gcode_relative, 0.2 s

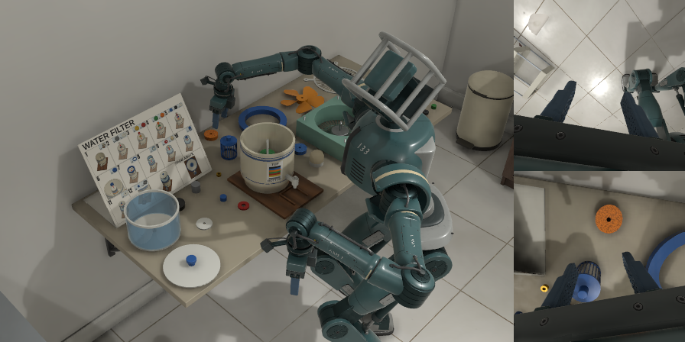R 536 -458 836, 11 -6 -99, -45 -89 0, 64. L 339 397 926, 1 0 -100, -26 -97 0, 64. Base. Camera 513 1569 2297, -4 -76 -64, -100 5 0

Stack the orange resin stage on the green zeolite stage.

T1 G91 G1 X19.0 Y-27.3 Z-28.5 A-0.2 B-0.9 C-1.8 S63.6
